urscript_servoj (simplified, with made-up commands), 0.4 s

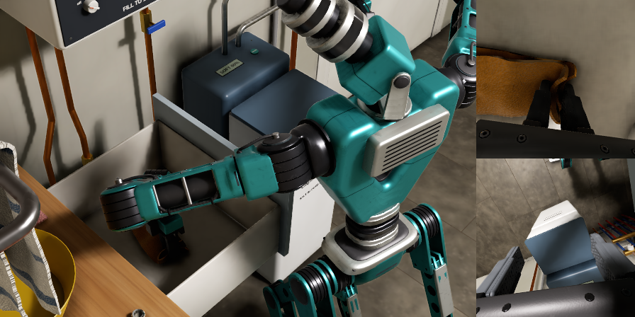R joints 103 52 -84 117 -75 101 -113, 379 -195 1018, 0 0 -100, 0 100 0, 94. L joints 60 65 -103 99 75 -61 131, 316 345 653, -18 0 -98, -98 -4 18, 19. Torso joints 151. Camera -669 788 2041, 59 -38 -71, -54 -84 0
right: servoj([1.7948, 0.9023, -1.4627, 2.0349, -1.3159, 1.7591, -1.9770])
right: rq_move(0)
left: servoj([1.0441, 1.1287, -1.8061, 1.7268, 1.3159, -1.0587, 2.2919])
left: rq_move(203)
set_torso([0.151])

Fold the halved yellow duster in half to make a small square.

right: servoj([1.7952, 0.9001, -1.4628, 2.0325, -1.3156, 1.7600, -1.9771])
left: servoj([1.0388, 1.1246, -1.8056, 1.7193, 1.3097, -1.0461, 2.2839])
left: rq_move(219)
